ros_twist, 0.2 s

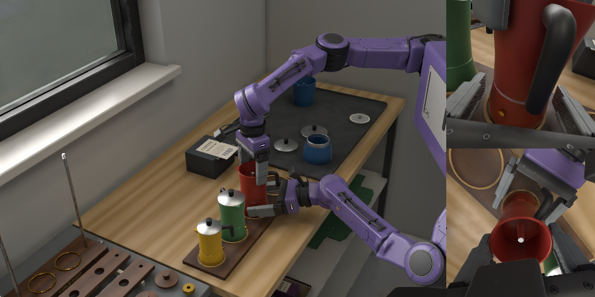R 586 5 140, 1 0 -100, -49 87 0, 79. L 581 6 46, 95 -17 -24, -18 -98 0, 94. Camera 592 1180 940, 5 -85 -52, -100 -3 -5

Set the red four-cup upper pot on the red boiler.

right_twist: {linear: {x: 0.000, y: 0.000, z: 0.000}, angular: {x: 0.00, y: 0.00, z: 0.00}}
right_gripper: {position: 0.069}
left_twist: {linear: {x: 0.002, y: -0.001, z: 0.001}, angular: {x: 0.00, y: 0.00, z: 0.00}}
left_gripper: {position: 0.055}
